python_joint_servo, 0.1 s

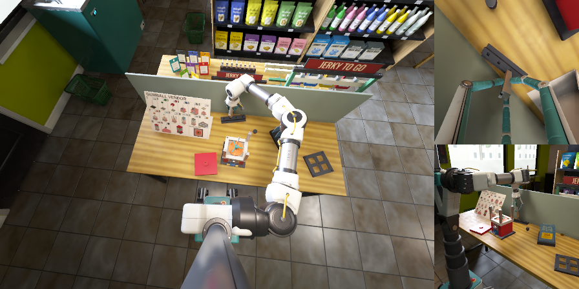R joints 93 21 -107 60 -88 69 114, 702 -81 134, 17 -2 -99, -27 96 -6, 16, tips 0 -14 199, 14 7 199, -13 7 199. Torso joints 367. Base. Camera 60 -4 1126, 36 1 -93, 3 -100 0
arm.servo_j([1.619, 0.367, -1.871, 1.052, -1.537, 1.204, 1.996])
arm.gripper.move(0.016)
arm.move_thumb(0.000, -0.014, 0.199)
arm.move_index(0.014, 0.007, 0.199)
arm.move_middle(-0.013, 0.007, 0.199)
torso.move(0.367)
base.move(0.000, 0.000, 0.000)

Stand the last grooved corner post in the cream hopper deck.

arm.servo_j([1.661, 0.383, -1.883, 1.122, -1.526, 1.243, 1.696])
arm.gripper.move(0.001)
arm.move_thumb(0.000, -0.009, 0.198)
arm.move_index(0.003, 0.002, 0.195)
arm.move_middle(-0.002, 0.002, 0.196)
torso.move(0.366)
